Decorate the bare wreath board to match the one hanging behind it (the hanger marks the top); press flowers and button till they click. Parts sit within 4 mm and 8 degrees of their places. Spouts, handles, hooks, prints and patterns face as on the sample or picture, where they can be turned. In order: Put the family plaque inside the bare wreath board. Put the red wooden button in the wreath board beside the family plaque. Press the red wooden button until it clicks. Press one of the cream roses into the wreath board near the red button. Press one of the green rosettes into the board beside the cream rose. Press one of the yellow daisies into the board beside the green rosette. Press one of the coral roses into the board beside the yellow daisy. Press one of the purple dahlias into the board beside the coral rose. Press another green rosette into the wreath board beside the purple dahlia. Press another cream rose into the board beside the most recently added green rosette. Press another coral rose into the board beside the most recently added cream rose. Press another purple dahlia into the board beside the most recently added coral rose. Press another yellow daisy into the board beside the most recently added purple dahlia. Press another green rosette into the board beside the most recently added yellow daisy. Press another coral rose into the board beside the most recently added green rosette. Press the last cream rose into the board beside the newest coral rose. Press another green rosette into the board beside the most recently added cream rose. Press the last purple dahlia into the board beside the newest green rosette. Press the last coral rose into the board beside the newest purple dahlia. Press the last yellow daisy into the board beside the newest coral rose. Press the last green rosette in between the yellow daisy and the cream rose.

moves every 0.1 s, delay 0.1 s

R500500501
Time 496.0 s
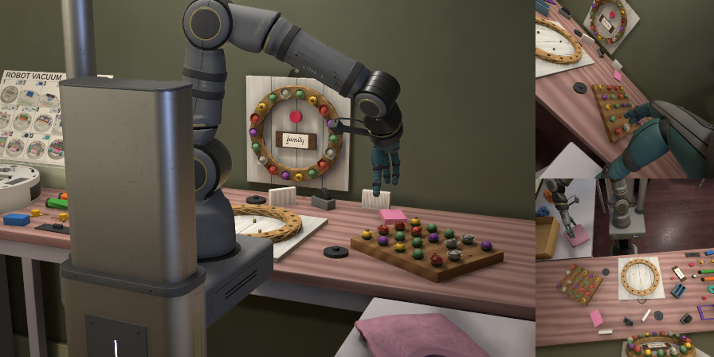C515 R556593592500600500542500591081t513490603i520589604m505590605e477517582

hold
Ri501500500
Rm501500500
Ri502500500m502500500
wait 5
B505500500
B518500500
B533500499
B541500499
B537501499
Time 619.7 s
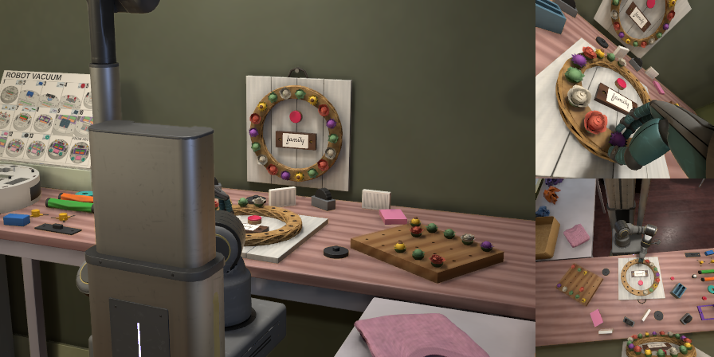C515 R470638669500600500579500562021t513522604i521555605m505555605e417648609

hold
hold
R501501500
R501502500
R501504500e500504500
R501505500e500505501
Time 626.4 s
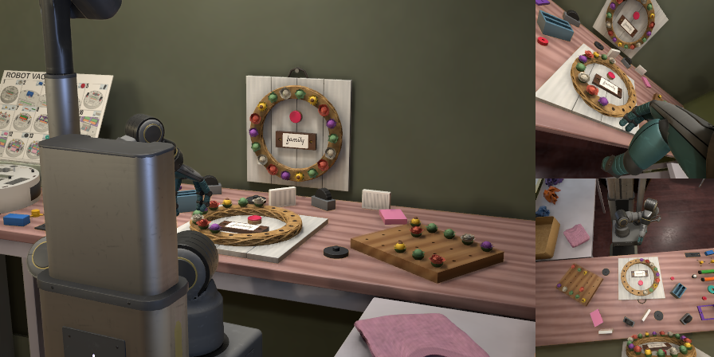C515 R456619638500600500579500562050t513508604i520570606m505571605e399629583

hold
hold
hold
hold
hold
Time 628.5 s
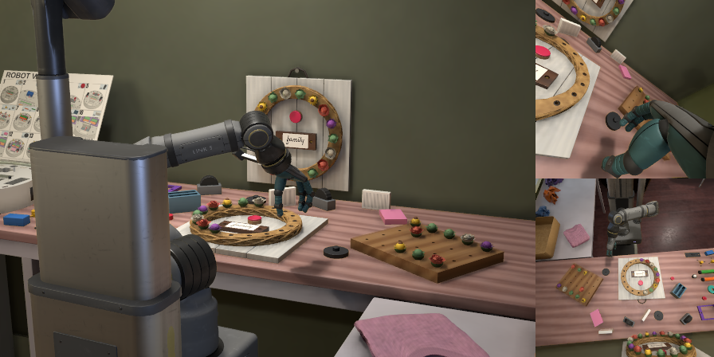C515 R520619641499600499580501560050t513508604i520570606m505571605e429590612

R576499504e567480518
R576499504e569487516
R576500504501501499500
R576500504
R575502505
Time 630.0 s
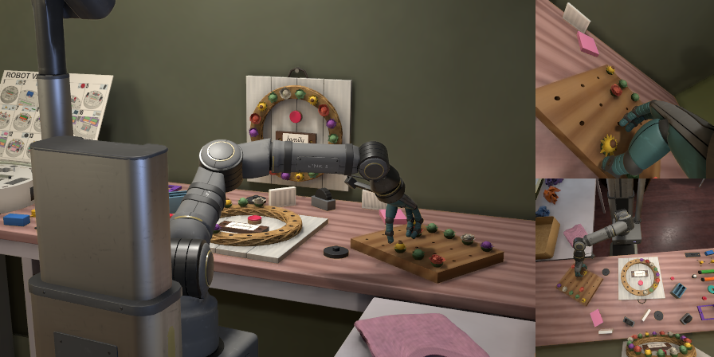C515 R575636643500600500582500558050t513508604i520570606m505571605e477590621

hold
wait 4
Re500493495
Re501481486
Re503470476
Re506466470
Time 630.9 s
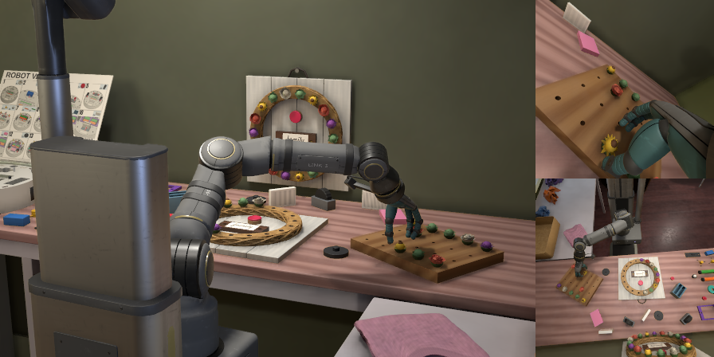C515 R575636643500600500582500558050t513508604i520570606m505571605e478586617

R500499500e508467467
Re509471466
Re511475467
Re512480468
Re512483470
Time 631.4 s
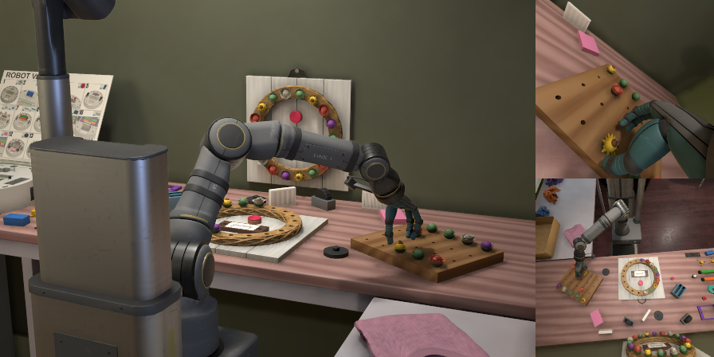C515 R575637643500600500582500558050t513508604i520570606m505571605e482575604

Re512487472
Re510490478
hold
hold
hold
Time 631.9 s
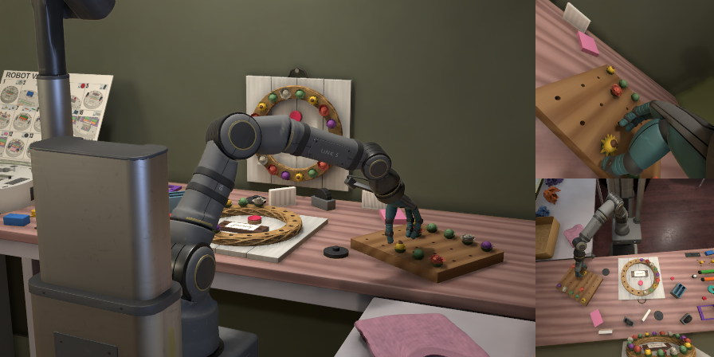C515 R575636643500600500582500558050t513508604i520570606m505571605e485571596

hold
hold
R500507499t500505500i500496499m500495500
R500514498
R500516498t500505500i500495500m500495500
R500513499t500504500i500495500m500495500
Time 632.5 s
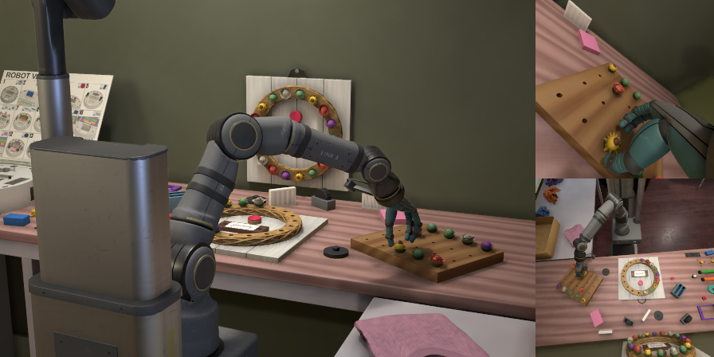C515 R575639643500600500582500558041t513513604i520566605m505566605e486571597

Rt500504500m500495500
R500504500t500504500i500495500m500495500
R500501500t500504500i500496500m500495500
R500499500t499504500i500496500m500495500
R500491500t499504500i500496500m500495500
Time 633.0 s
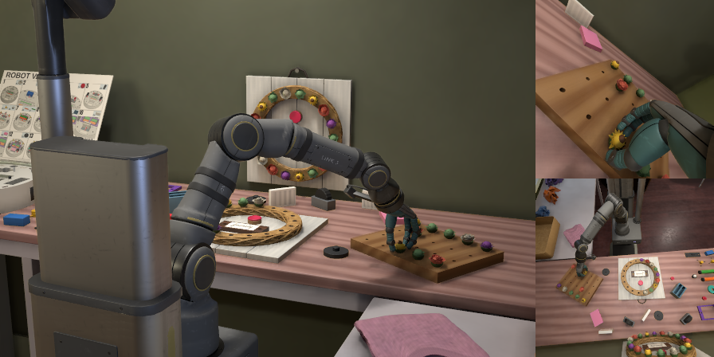C515 R575641643500600500582500558029t513517605i520559605m505559605e486571597

R500480500499499500500t500501500i501500500m500499500
R496465501499496500500t501507499i500498500m500497499
R489454503500494500500t501513497i499495499m500495498
R472459507500493500500t502516496i499493498m500493497
R455472510500492500500i499493498
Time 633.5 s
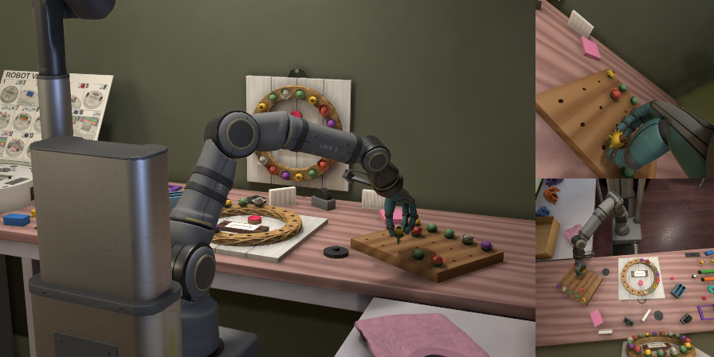C515 R572629644500600500579500562025t513520604i520558605m505558605e483568594

R441486513500492500500t501515496i499491498m500491497
R434494515500492500500
R433498515500492500500
R432500515500492500500t501515496m499493498
R432501515500491501500
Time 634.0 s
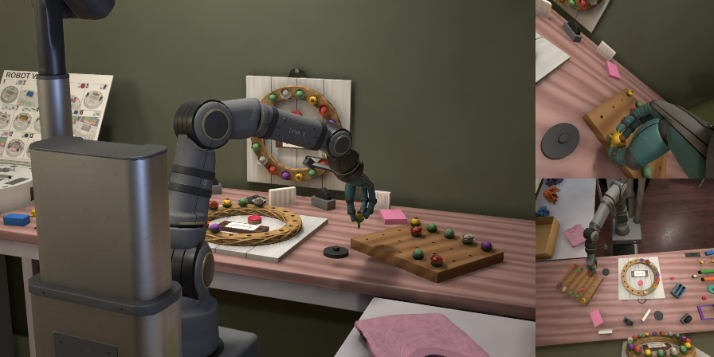C515 R547625649501600500571499570022t513521604i520556605m506555605e470561581

R432500515500491501500
R433500516500492501500
R433500515500492500500
R433500515500492500500
R432500515500492500500
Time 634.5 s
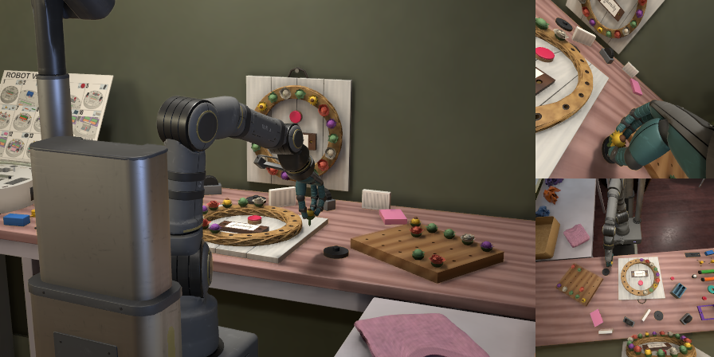C515 R519626656501600500563499578021t513522604i520556605m505555605e466559568

R432500515499492501500
R433500515499492501500
R433500515500492501500
R434501515500492500500
R442508513500492500500
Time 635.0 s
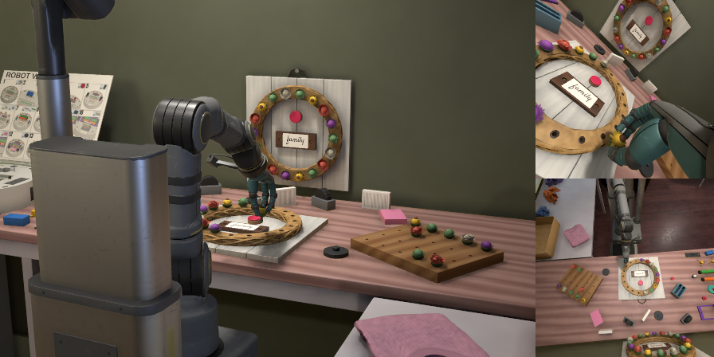C515 R492626662501600500554500584021t513522604i520556605m505555605e464559564

R453516511500492500500
R470520507500494501500
R484518503500496501500
R494511501
R499506500
